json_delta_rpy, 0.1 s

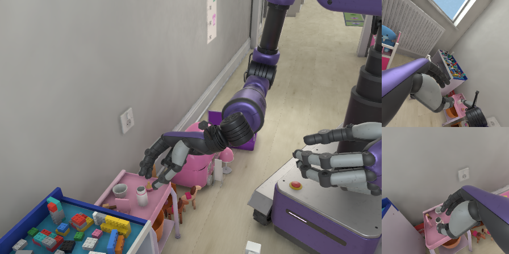R 701 -441 395, 73 -15 -67, -19 -98 0, 48, tips 26 46 218, 42 119 220, 11 120 219, -17 70 115, -37 69 104. L 529 3 630, 20 -93 -31, -96 -25 13, 53, tips 26 -42 218, 42 -121 220, 11 -122 219, -17 -71 116, -37 -69 104. Camera 1165 252 1078, -59 -62 -51, -71 70 -4

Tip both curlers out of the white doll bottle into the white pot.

{"right": {"position": {"x": 5.1, "y": -1.7, "z": -7.4}, "grip": 0.26}}
